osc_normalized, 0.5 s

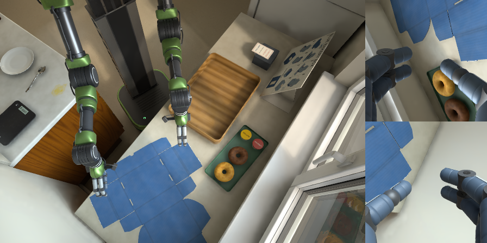R 697 -507 1040, 64 -33 -70, 62 -32 72, 33, tips 0 -26 145, 12 24 147, -12 24 147. L 708 -102 1041, 63 -39 -67, -57 36 -74, 32, tips 0 25 145, 12 -24 146, -12 -24 146. Base. Camera 1000 -258 2120, -32 18 -93, 56 83 -3

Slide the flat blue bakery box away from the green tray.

[0.008, 0.000, -0.005, 0.000, 0.000, 0.000, 0.48, 0.000, 0.000, 0.000, 0.000, 0.000, 0.000, 0.000, 0.000, 0.000, 0.008, 0.000, -0.006, 0.000, 0.000, 0.000, 0.48, 0.000, 0.000, 0.000, 0.000, 0.000, 0.000, 0.000, 0.000, 0.000, 0.007, 0.000, 0.000]
